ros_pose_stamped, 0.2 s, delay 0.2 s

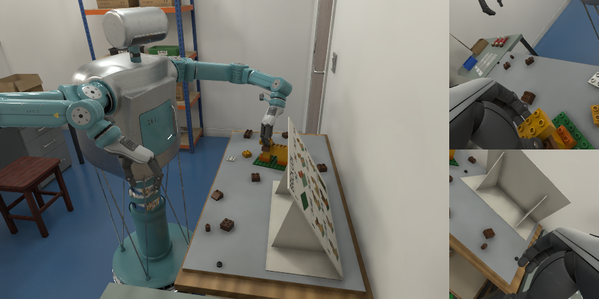R 372 -371 226, 0 0 -100, 97 26 0, 43, tips 15 18 125, 21 76 125, 4 76 125. L 524 204 118, 0 -2 -100, 1 100 -2, 26, tips 16 -26 124, 22 -67 125, 5 -67 125. Base. Camera 855 -857 659, -40 79 -47, 90 43 -4
right_pose: {position: {x: 0.3724, y: -0.3705, z: 0.2259}, orientation: {x: 0.609, y: 0.793, z: -0.002, w: 0.002}}
right_gripper: {position: 0.0435}
right_thumb: {thumb_x: 0.0152, thumb_y: 0.0176, thumb_z: 0.1246}
right_index: {index_x: 0.0210, index_y: 0.0757, index_z: 0.1251}
right_middle: {middle_x: 0.0042, middle_y: 0.0764, middle_z: 0.1248}
left_pose: {position: {x: 0.5240, y: 0.2039, z: 0.1179}, orientation: {x: 0.007, y: 1.000, z: -0.011, w: 0.001}}
left_gripper: {position: 0.0259}
left_thumb: {thumb_x: 0.0156, thumb_y: -0.0264, thumb_z: 0.1240}
left_index: {index_x: 0.0216, index_y: -0.0671, index_z: 0.1251}
left_middle: {middle_x: 0.0047, middle_y: -0.0675, middle_z: 0.1254}
base: {forward: 0.0000, left: 0.0000, turn_left: 0.000}

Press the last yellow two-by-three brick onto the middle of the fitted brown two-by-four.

right_pose: {position: {x: 0.3730, y: -0.3703, z: 0.2258}, orientation: {x: 0.609, y: 0.793, z: -0.002, w: 0.002}}
right_index: {index_x: 0.0210, index_y: 0.0759, index_z: 0.1251}
right_middle: {middle_x: 0.0042, middle_y: 0.0766, middle_z: 0.1249}
left_pose: {position: {x: 0.5238, y: 0.2040, z: 0.1201}, orientation: {x: 0.007, y: 1.000, z: -0.009, w: -0.001}}
left_gripper: {position: 0.0272}
left_thumb: {thumb_x: 0.0155, thumb_y: -0.0250, thumb_z: 0.1241}
left_index: {index_x: 0.0215, index_y: -0.0683, index_z: 0.1251}
left_middle: {middle_x: 0.0047, middle_y: -0.0686, middle_z: 0.1255}
base: {forward: 0.0001, left: -0.0003, turn_left: 0.000}
